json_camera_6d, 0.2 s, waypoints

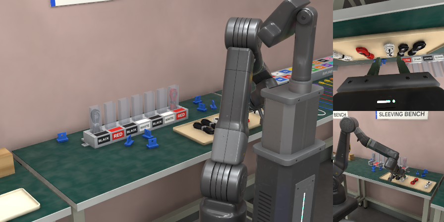R 268 18 1878, -45 39 80, -80 21 -56, 46. Base. Camera 739, -1 -94 -35
{"arm": {"position": [0.268, 0.018, 1.878], "rotation": [0.390, 0.895, -0.216, -0.802, 0.215, -0.558], "gripper": 0.046}, "base": [0.000, 0.000, 0.000]}

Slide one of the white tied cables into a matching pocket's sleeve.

{"arm": {"position": [0.264, 0.033, 1.882], "rotation": [0.390, 0.895, -0.216, -0.802, 0.215, -0.558], "gripper": 0.043}, "base": [0.000, 0.000, 0.000]}
